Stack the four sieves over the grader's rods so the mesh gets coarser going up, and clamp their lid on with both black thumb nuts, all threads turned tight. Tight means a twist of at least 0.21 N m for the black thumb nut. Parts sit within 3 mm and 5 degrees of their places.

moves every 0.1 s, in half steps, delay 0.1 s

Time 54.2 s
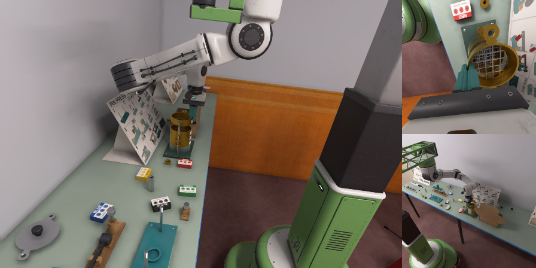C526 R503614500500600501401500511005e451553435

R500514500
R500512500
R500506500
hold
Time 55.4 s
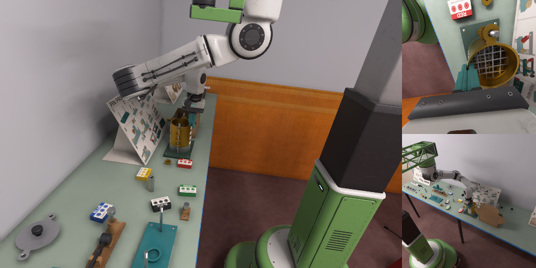C526 R503621500500600501401500511005e452557434

R500500502500500500512
hold
hold
hold
hold
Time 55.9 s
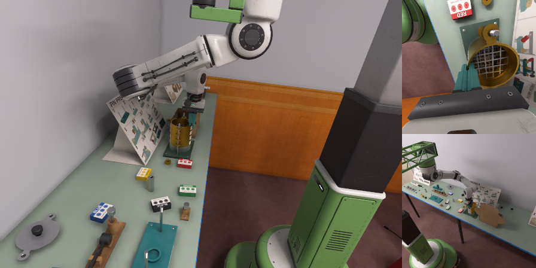C526 R503621500500600500401500510006e452557434

hold
hold
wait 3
R500480498500500500525
R498460494e488476502
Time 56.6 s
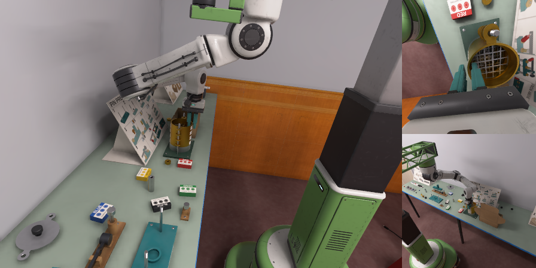C526 R503621500500600501401500511017e452557434

R486442480500494500500
R474434464500486500500
R458448440498478500500
R446474422498472500500
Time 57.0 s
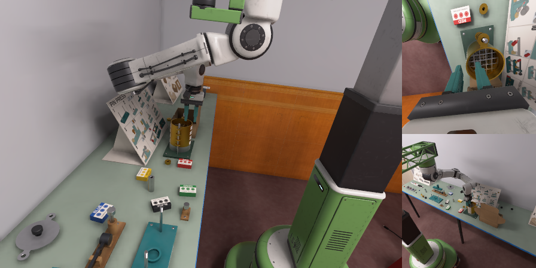C526 R500610496500600501400500506035e449551430

R438492410500468500500
R436498408500468500500e518478364
R436500408498468500500
R436500410498468500500
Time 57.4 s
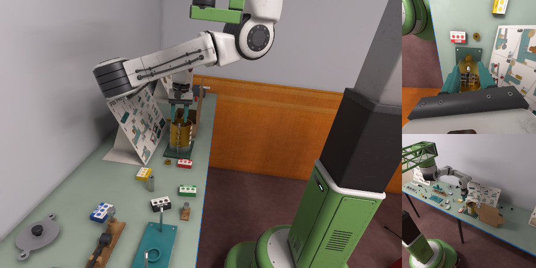C526 R487607478500600501401500483042e451547403

R436500408500468500500
R436500408500468500500
R434498408500468500500
R434498410500468500500e562470408
